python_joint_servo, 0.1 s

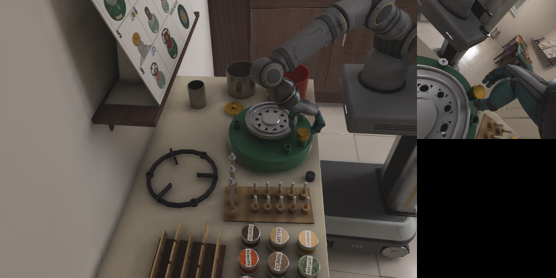R joints -49 43 -11 67 29 101 -146, 332 324 126, 0 0 -100, -100 -3 0, 39, tips 13 14 104, 20 65 105, 5 65 105. Torso joints 497. Base. Camera 427 1001 775, 17 -68 -71, -98 -16 -9
arm.servo_j([-0.849, 0.757, -0.196, 1.165, 0.511, 1.764, -2.545])
arm.gripper.move(0.039)
arm.move_thumb(0.013, 0.014, 0.104)
arm.move_index(0.020, 0.065, 0.105)
arm.move_middle(0.005, 0.065, 0.105)
torso.move(0.497)
base.move(0.000, 0.000, 0.000)

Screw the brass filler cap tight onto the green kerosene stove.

arm.servo_j([-0.860, 0.801, -0.174, 1.119, 0.440, 1.800, -2.650])
